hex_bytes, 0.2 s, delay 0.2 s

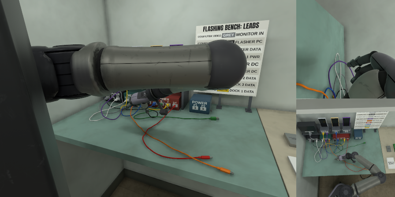R -65 279 660, -19 80 56, -98 -21 -4, 60, tips 13 -10 103, 13 89 104, 5 37 62, -8 34 55. Base. Camera 362, -2 33 95, 100 5 0

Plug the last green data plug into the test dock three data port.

73E6F37479237A39409FB802853803801794801800800800800800800800800800
